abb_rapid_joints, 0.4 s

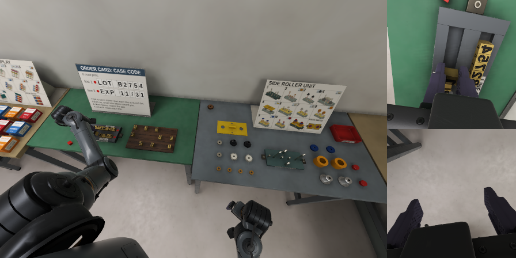R joints -1 10 -36 114 24 -108 13, 350 -100 922, 0 0 -100, 0 -100 0, 94. L joints 7 24 78 76 29 -97 17, 130 779 924, 10 6 -99, 81 58 12, 21. Torso joints 548. Base. Head 42 59. Camera 211 46 1666, 39 35 -85, 67 -74 0
T_ROB_R: MoveAbsJ [-1.5,10.3,-35.8,114.3,24.2,-108.5,13.3], vmax, fine, tool0;
T_ROB_R: g_MoveTo 94.0;
T_ROB_L: MoveAbsJ [6.8,24.3,78.2,75.6,29.0,-96.9,17.4], vmax, fine, tool0;
T_ROB_L: g_MoveTo 20.9;
Set_torso [548.0];
Set_base [0.0,0.0,0.0];
Set_head [42.0,58.5];

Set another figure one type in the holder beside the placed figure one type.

T_ROB_L: MoveAbsJ [7.1,24.1,78.5,75.5,28.7,-96.1,17.1], vmax, fine, tool0;
T_ROB_L: g_MoveTo 0.0;
Set_base [0.0,-0.1,0.0];
Set_head [41.9,58.5];
